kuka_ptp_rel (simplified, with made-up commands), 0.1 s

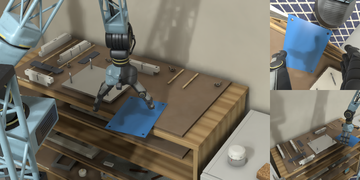R joints 57 34 28 133 -41 22 -92, 446 -243 69, 0 2 -100, -13 99 2, 152, tips 0 -102 171, 30 99 173, 0 99 173, -30 99 173. Torso joints 630. Camera -851 -687 1010, 80 25 -54, 25 -97 -6

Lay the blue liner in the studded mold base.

PTP_REL {A1 0.82, A2 -0.03, A3 -2.39, A4 0.98, A5 0.83, A6 -2.12, A7 2.66}
